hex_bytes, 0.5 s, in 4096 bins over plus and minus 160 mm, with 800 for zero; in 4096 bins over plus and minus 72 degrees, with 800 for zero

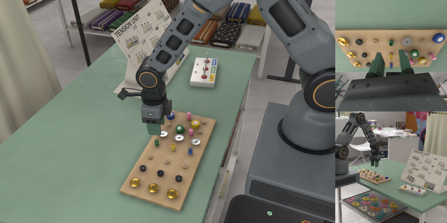R -59 597 664, 0 100 0, 19 0 98, 37. Base. Camera 701, -3 63 77, 100 4 0

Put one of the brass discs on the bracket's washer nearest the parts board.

91A2949148008008009AA800800800
